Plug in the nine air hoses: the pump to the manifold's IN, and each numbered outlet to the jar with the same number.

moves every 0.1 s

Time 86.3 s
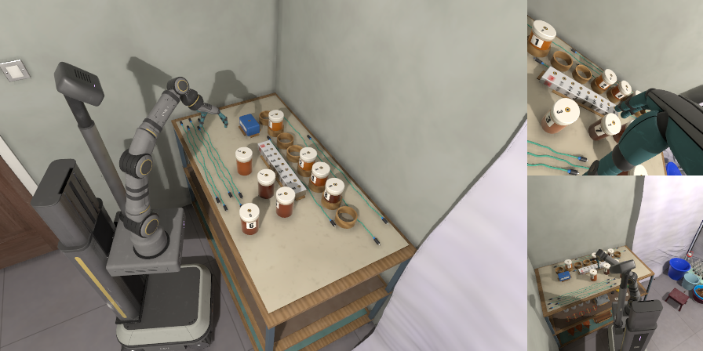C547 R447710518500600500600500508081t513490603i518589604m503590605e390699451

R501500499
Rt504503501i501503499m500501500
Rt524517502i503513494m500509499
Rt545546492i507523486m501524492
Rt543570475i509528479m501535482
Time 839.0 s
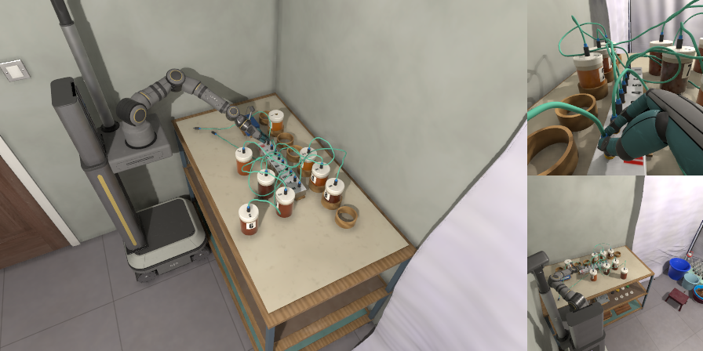C547 R504775571573565520527499404000t513529604i515545605m505537562e393712605

Rt502520492i503481491m500500497
Rt501512497i501488496m500500497
hold
Rt501512496m500500497
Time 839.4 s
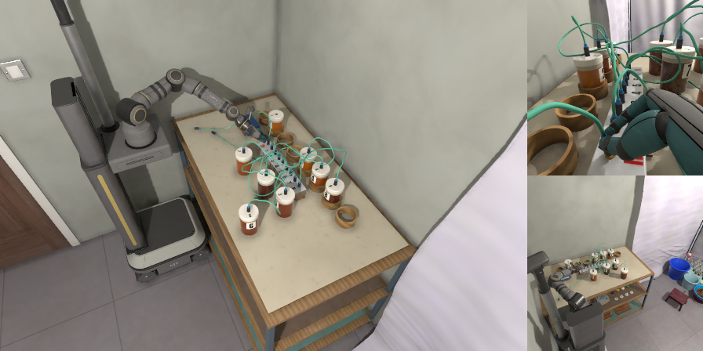C547 R504774571573565520527499404000t513530605i514545606m505537558e393712605

Rt501513496
hold
R501503500i502487495m500500498
R501505500t502516495i503485494m500500498
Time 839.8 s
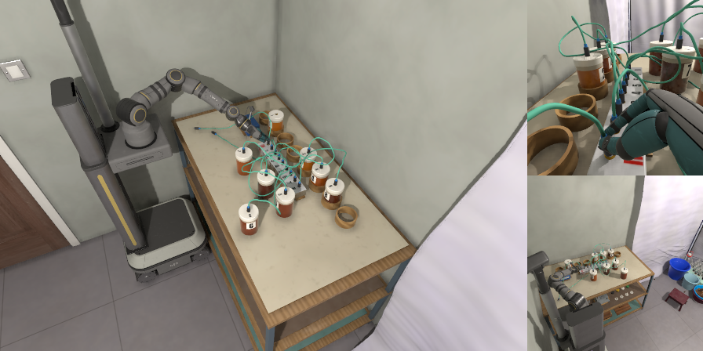C547 R504775571573565520527499404000t513530605i514545606m505537556e393712605

R501508500t502518493i503482492m500500498
R500511501t502521492i504480491m500501498
R501514501t501523490i504478489
R502515502t500522491i503480490
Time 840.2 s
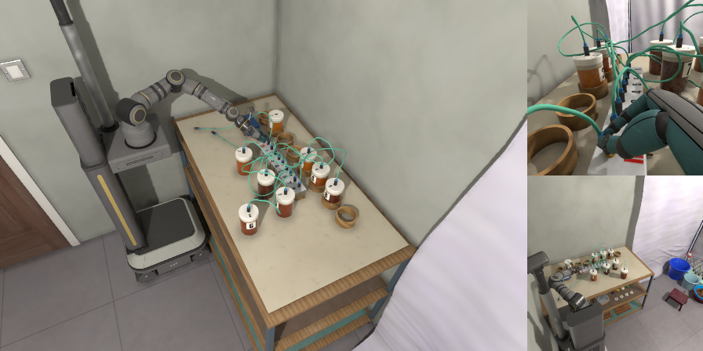C547 R504775571574564520527499404000t515531605i515542605m505538553e393714605

R502515502t500516494i502486494
R502505501t500512495i502489495m500500501
R497500500t501514495i502487494m500500502
R497499498t501515494i503485493
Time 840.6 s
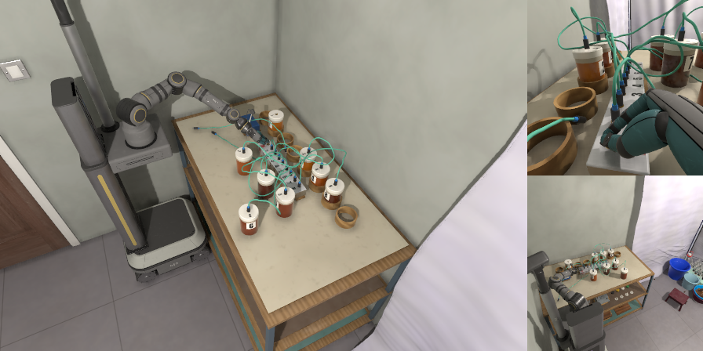C547 R504779572573565520527499404000t513534604i514541605m505538554e393716605

R499500497t501516493i503484492
R502499497t502517493i503483492
R502496499t502518492i503482491
R501494500t501510496i502489495m500500498
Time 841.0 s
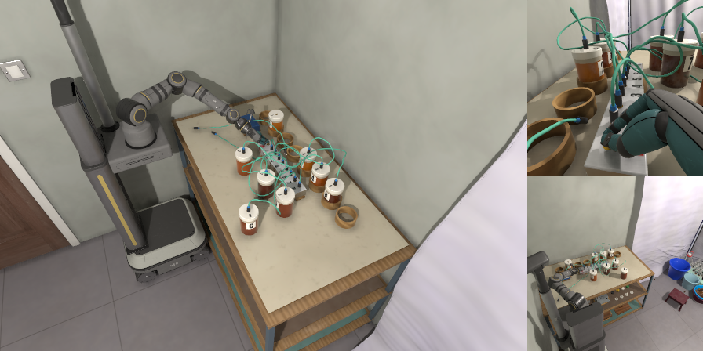C547 R504779571573565520527499404000t513535604i514541605m505538555e394716605

Rt500502499i501497499
Rt500500499i500499499m500500499
Rm500499501
R500498499i500499499m500499502
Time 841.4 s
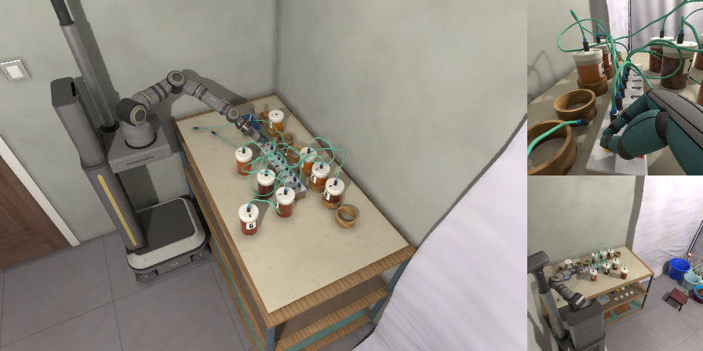C547 R504778571573565520527499404000t513533604i514542605m505538554e393715605

R500488499t500498500i500503501m500499503
R500474500t500491501i499511502m500500505
R501456501500499500500t500487501i499516501m500500505
R501445503500498500500m500500505
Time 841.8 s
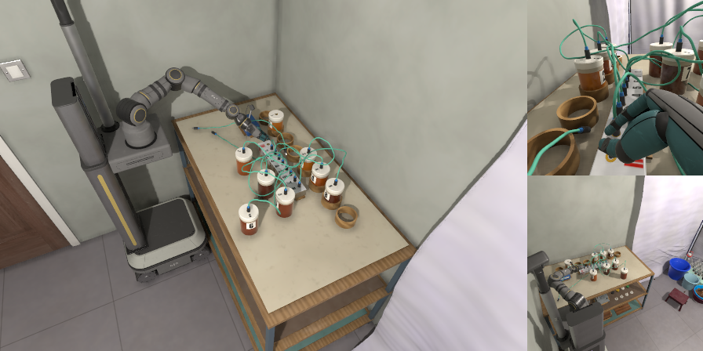C547 R504771571573565520527499404005t513526604i514551606m505537558e392709605

R502446510500492500500i499509499m500500504
R503456519500486500500m500500502
R503473527500481500500m500500501
R503486530500479500500
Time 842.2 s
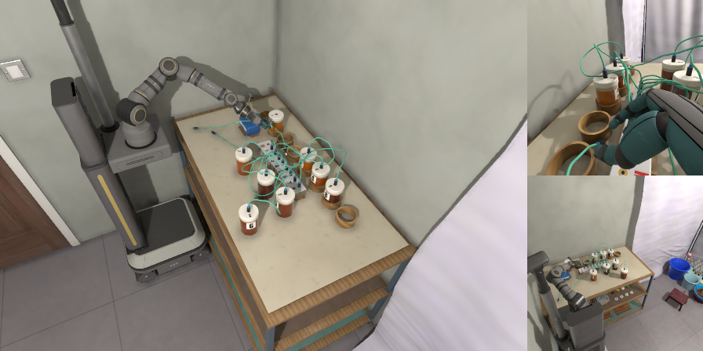C547 R505754577570565529539499408016t513520604i513559605m505537562e390694601

R501495532500478500500t500501500
R499497533500477500500t500501500
R496498533500477500500
R494498533500477500500
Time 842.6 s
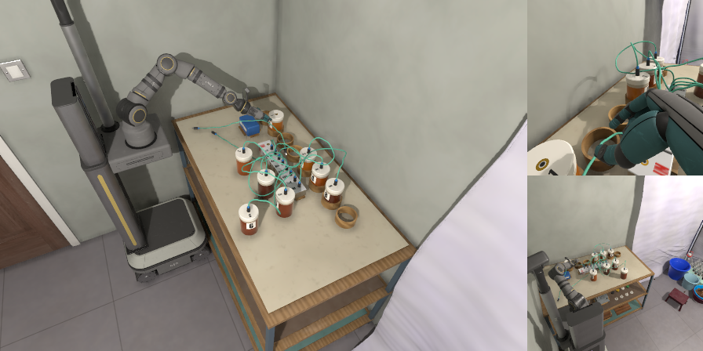C547 R504753589560565546562499422015t513520604i513560605m505537562e391686594

R492499533500477500500
R490499533500477500500e505484477
R487500532500477500500e504487478
R485500532500477500500e504489479
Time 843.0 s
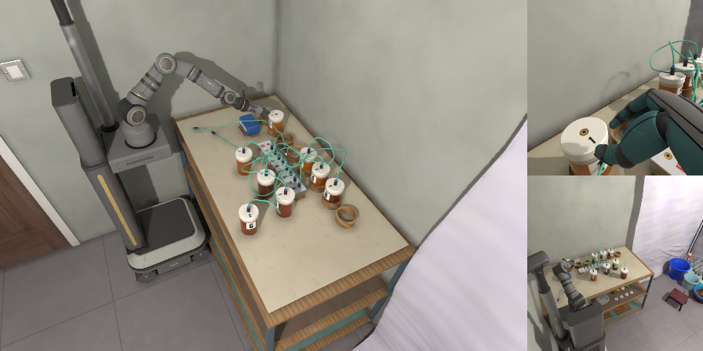C547 R500753601546565560581498441015t513520604i513560605m505537562e392680586

R482503531500477500500
R480504530500477500500
R478507528500477500500
R477508527500477500500
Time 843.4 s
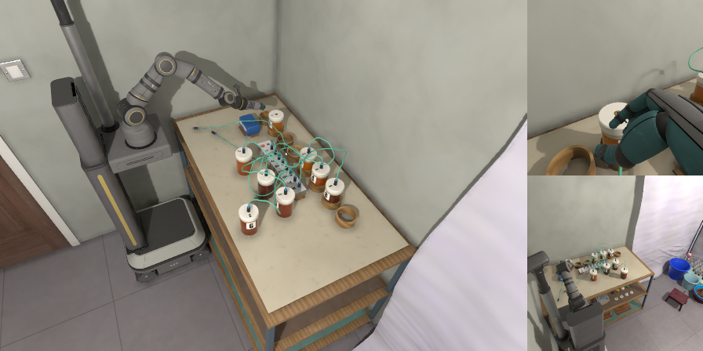C547 R493754612528566570594497465015t513520604i513560605m505537562e394678580

R475508526501477500500
R473509525501477500500
R471509523500477500500
R470509521500477500500
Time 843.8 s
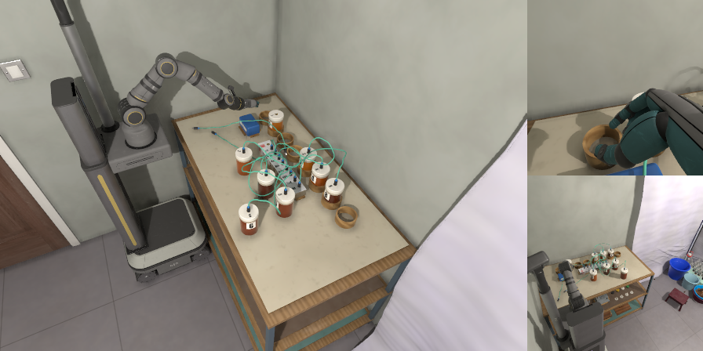C547 R483757622508565575600497492015t513520604i513560605m505537562e395678577

R468509519500477500500
R467509517500477500500
R466509516500477500500e502503503
R465508514500477500500
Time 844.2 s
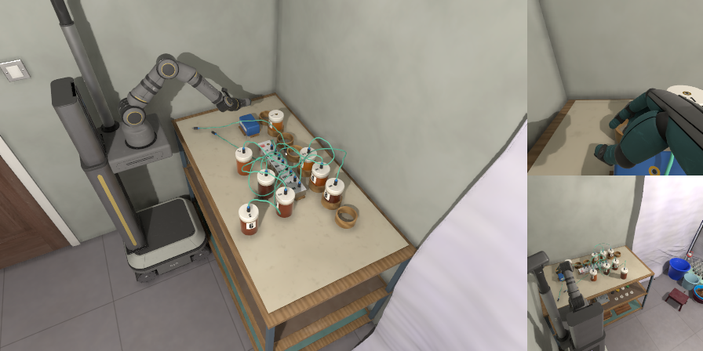C547 R471760628488566575598496519015t513520604i513560605m505537562e396678576

R464508511500477500500
R463508509500477500500
R463509507501477500500
R462509505501477501500
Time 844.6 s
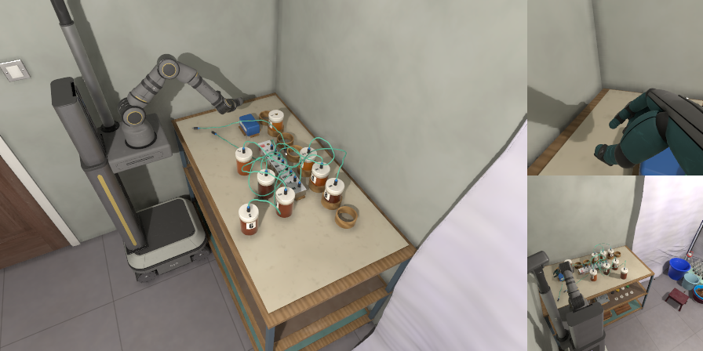C547 R458763632469566569589496545015t513520604i513560605m505537562e397679577

R462509503500477500500
R462508500500478500500
R462508498500478500500
R462508496500477500500
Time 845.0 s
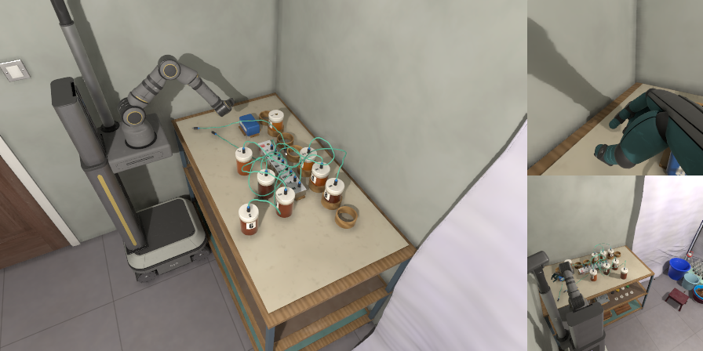C547 R444766632452566558574495567015t513520604i513560605m505537562e398680578

R462508493500477500500
R462508491501477500500
R463508489501477501500
R464508487501477500500
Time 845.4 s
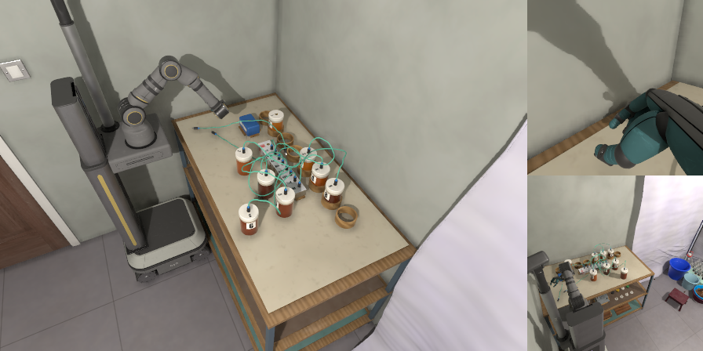C547 R430769629438565543553495585015t513520604i513560605m505537562e398681578

R466508485500477500500
R466508483500477500500
R467509481500477500500
R469508479500478500500
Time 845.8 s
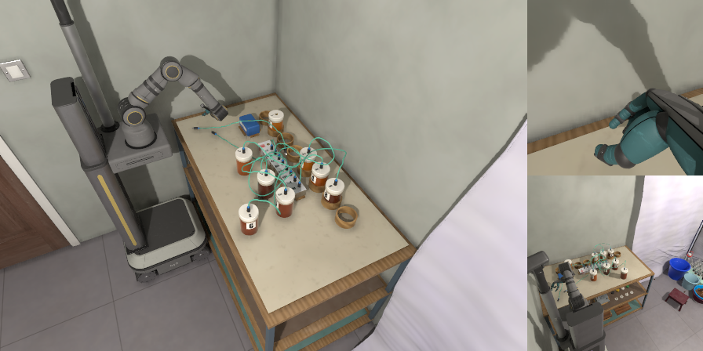C547 R418772623429566525528494596015t513520604i513560605m505537562e399683579

R473507480500480500500
R478506482500483501500
R484505486500487501500
R489503490500490500500
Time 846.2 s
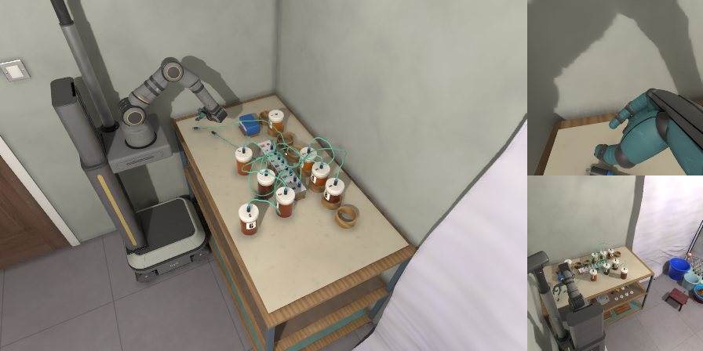C547 R409775616425565509507494600015t513520604i513560605m505537562e400684580

R494501494500494500500
hold
hold
hold
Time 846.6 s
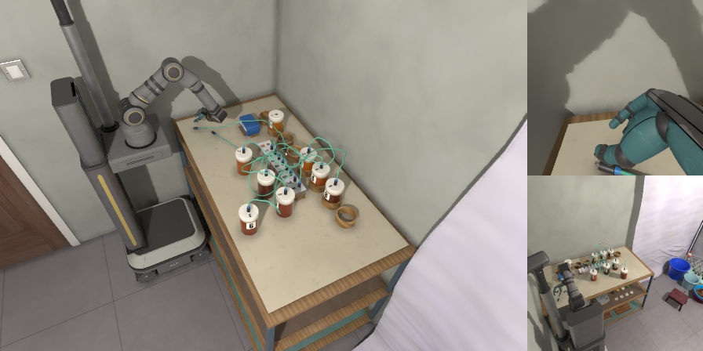C547 R407775614425565505502494600015t513520604i513560605m505537562e400684580

R500512500500499500500
R499525500
R499536500500498500500
R500537500
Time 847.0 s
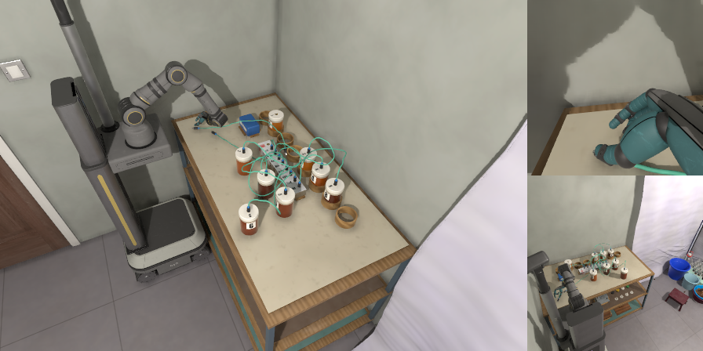C547 R407783614424565504500494600015t513520604i513560605m505537562e402689582

R500531500
R500523500
R500515500
R500510499
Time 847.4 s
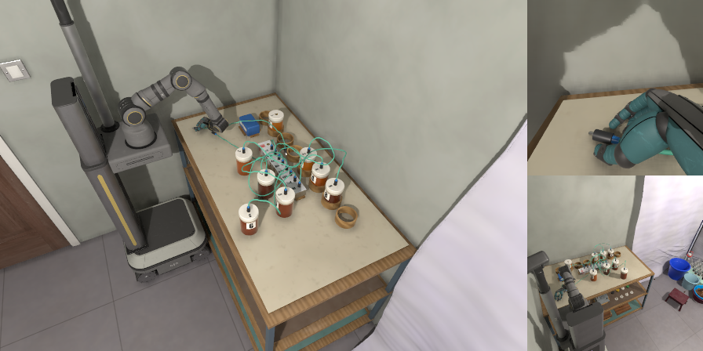C547 R407791614424565504500494600015t515521604i513560605m505537562e406697583

R500506499
Rt497501500i500499500
R498504500t496503500i499496500
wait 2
Rt496504500i499494500
Ri500493500
Rt496505500
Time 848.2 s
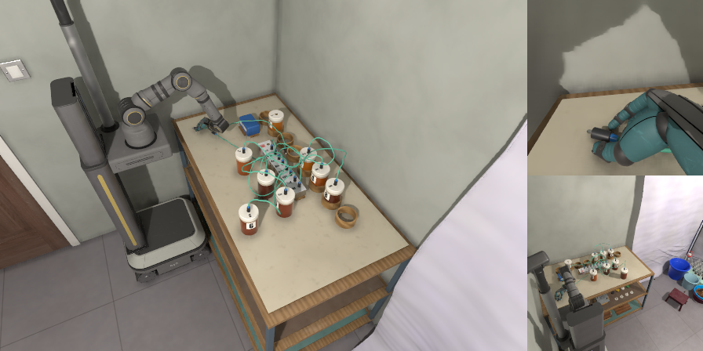C547 R408791614424565504500493600014t516521605i513558607m505537562e406697583

Rt496506500i500491499
Ri500489499
Rt496508499
Rt496509499i501488499
Rt496508499i501486498
